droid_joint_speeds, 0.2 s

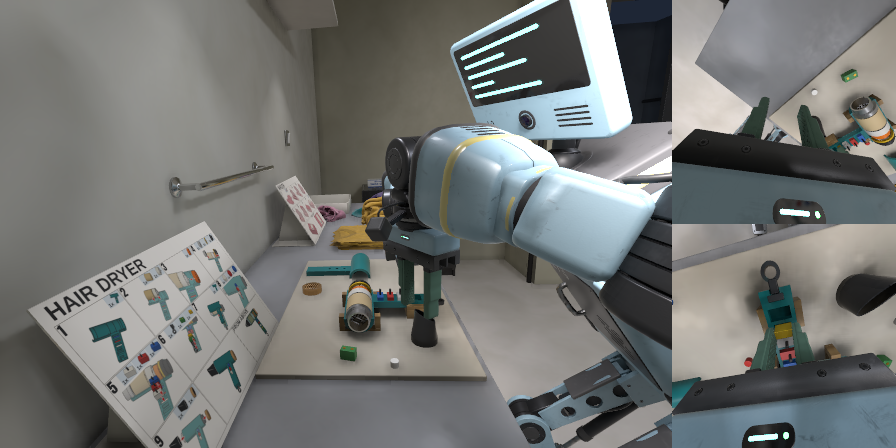R joints 144 17 -106 104 -68 75 73, 445 -19 75, -8 4 -100, -13 99 5, 23. L joints 152 59 -95 119 -68 99 101, 427 271 185, -1 -1 -100, 64 -77 0, 41. Torso joints 291. Base. Camera 441 748 424, 21 -95 -23, -98 -21 -5

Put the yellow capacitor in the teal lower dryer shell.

[-0.01, 0.02, 0.00, -0.01, 0.00, 0.01, -0.03, 0.84, 0.00, 0.00, 0.00, 0.00, 0.00, 0.00, 0.00, 0.63, 0.000, 0.000, 0.000, 0.00]
